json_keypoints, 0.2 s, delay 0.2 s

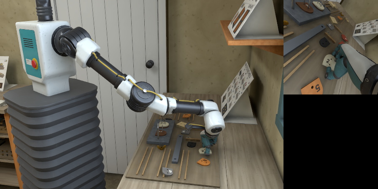R 392 -553 809, 0 0 -100, 77 64 0, 29, tips 16 17 107, 16 77 108, 6 44 70, -10 40 62, -21 39 57. Base. Camera -611 -1145 1486, 68 66 -32, 69 -72 -4
{"arm": {"points": [392.0, -553.3, 928.5, 373.1, -569.0, 808.6, 410.5, -537.6, 808.5], "thumb": [15.9, 16.7, 107.1], "index": [16.2, 77.4, 107.7], "middle": [6.1, 43.8, 70.4], "ring": [-9.5, 40.0, 62.4], "little": [-20.5, 38.7, 56.6]}, "base": [0.0, 0.0, 0.000]}

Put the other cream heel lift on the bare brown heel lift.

{"arm": {"points": [391.2, -553.9, 929.9, 378.0, -564.7, 809.9, 403.8, -543.0, 809.9], "thumb": [15.9, 21.7, 106.1], "index": [16.9, 72.4, 106.1], "middle": [6.1, 43.8, 66.2], "ring": [-9.5, 40.0, 58.2], "little": [-20.5, 39.7, 53.6]}, "base": [0.1, 0.0, 0.000]}
